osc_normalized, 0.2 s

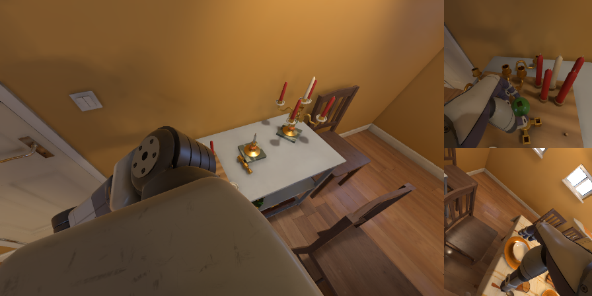R 488 -390 1321, 0 0 -100, 100 0 0, 96, tips 15 -12 123, 21 106 124, 4 106 125, -13 107 122, -28 104 102. L 136 516 902, 40 24 -88, 53 -85 1, 23, tips 15 -20 124, 15 -73 125, 7 -43 64, -10 -41 57, -22 -41 52. Base. Head 66 50. Camera 81 71 1601, 26 59 -77, 92 -40 0

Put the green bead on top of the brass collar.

[0.000, 0.000, 0.000, 0.000, 0.000, 0.000, -1.00, 0.000, 0.000, 0.000, 0.000, 0.000, 0.000, 0.000, 0.000, 0.000, 0.000, 0.000, 0.000, 0.000, 0.000, 0.000, 0.261, 0.049, 0.132, -0.005, 0.003, -0.110, 0.83, 0.000, 0.000, 0.000, 0.000, 0.000, 0.000, 0.000, -0.003, -0.010, -0.003, -0.005, -0.006, -0.002, -0.005, -0.011, 0.000, 0.000, 0.000, 0.000, 0.000]
